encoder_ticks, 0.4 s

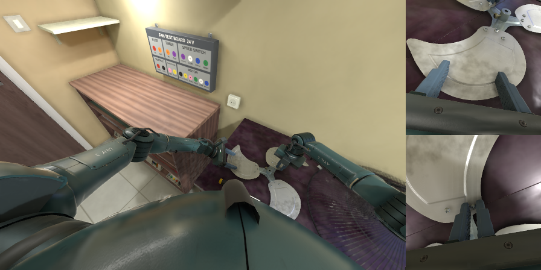R joints 46 36 -63 63 -120 74 60, 512 -300 771, 0 0 -100, -59 -80 0, 11. L joints 58 9 -110 46 -9 29 -111, 503 -67 768, 12 -82 -55, -99 -14 0, 72. Torso joints 470. Base. Head 11 49. Camera 103 16 1395, 65 13 -75, 20 -98 0
2576,2459,1329,2770,679,2888,2729,11,2704,2147,794,2570,1942,2378,784,72,470,0,0,2048,2179,2602

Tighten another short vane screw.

2617,2466,1252,2757,730,2861,2123,11,2693,2128,775,2536,1935,2380,793,73,469,0,0,2048,2179,2600
